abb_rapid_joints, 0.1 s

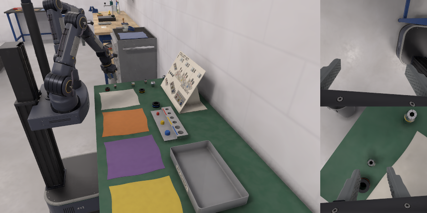R joints -61 52 -11 100 -14 27 23, 358 179 951, 22 21 -95, 66 -75 -1, 44. L joints 58 -4 -6 92 -9 74 -63, 182 568 1129, 0 0 -100, 0 -100 0, 110. Torso joints 562. Base. Camera 274 -1348 1596, 24 83 -51, 96 -28 0
T_ROB_R: MoveAbsJ [-61.0,52.2,-10.8,100.4,-13.8,26.9,23.3], vmax, fine, tool0;
T_ROB_R: g_MoveTo 43.9;
T_ROB_L: MoveAbsJ [58.1,-4.2,-6.3,91.7,-9.3,74.4,-63.4], vmax, fine, tool0;
T_ROB_L: g_MoveTo 110.0;
Set_torso [562.4];
Set_base [0.0,0.0,0.0];

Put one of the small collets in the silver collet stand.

T_ROB_R: MoveAbsJ [-60.7,55.4,-10.5,99.6,-15.4,22.7,21.8], vmax, fine, tool0;
Set_base [0.1,0.1,0.0];
